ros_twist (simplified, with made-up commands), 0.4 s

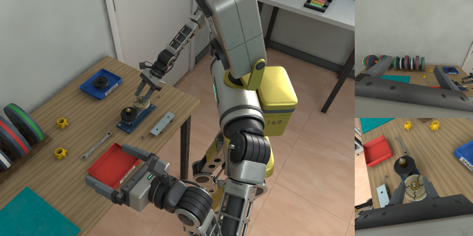R 387 -278 97, 58 42 -70, 59 -81 0, 45. L 393 307 500, 84 -53 -7, -53 -81 -24, 110. Base. Camera 257 646 1069, -2 -63 -77, -100 4 0

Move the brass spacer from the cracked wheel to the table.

right_twist: {linear: {x: 0.000, y: -0.001, z: -0.004}, angular: {x: 0.00, y: 0.00, z: 0.00}}
right_gripper: {position: 0.005}
left_twist: {linear: {x: 0.000, y: 0.000, z: 0.000}, angular: {x: 0.00, y: 0.00, z: 0.00}}
left_gripper: {position: 0.110}
cmd_vel: {linear: {x: 0.000, y: 0.000}, angular: {z: 0.000}}
